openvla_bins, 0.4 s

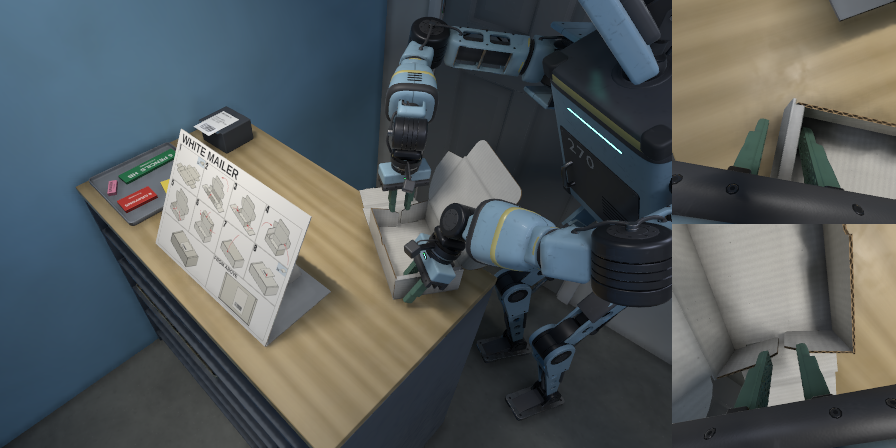R 156 -46 1125, 0 70 71, -98 14 -14, 28. L 155 144 1001, -45 69 57, -18 -69 70, 34. Base. Camera 836, -2 -71 -71

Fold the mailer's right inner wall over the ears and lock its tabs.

128 128 128 128 128 128 66 128 124 124 128 128 128 79 128 128 128
